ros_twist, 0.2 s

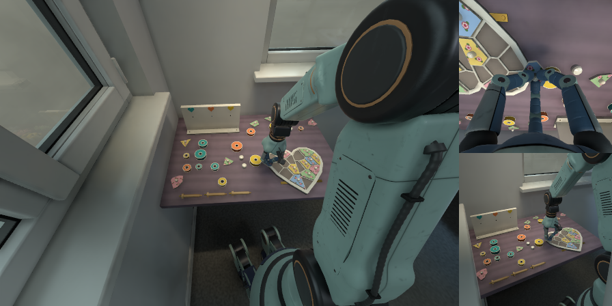R 359 -117 71, 1 1 -100, 70 71 1, 7, tips 0 -12 146, 10 5 146, -11 6 146. Base. Camera 53 184 632, 57 -21 -79, -35 -94 0

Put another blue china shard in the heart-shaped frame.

twist: {linear: {x: -0.029, y: -0.223, z: -0.004}, angular: {x: 0.01, y: 0.02, z: -0.68}}
gripper: {position: 0.000}
thumb: {thumb_x: 0.000, thumb_y: 0.000, thumb_z: 0.000}
index: {index_x: 0.000, index_y: 0.000, index_z: 0.000}
middle: {middle_x: 0.000, middle_y: 0.000, middle_z: 0.000}
cmd_vel: {linear: {x: 0.000, y: 0.000}, angular: {z: 0.00}}
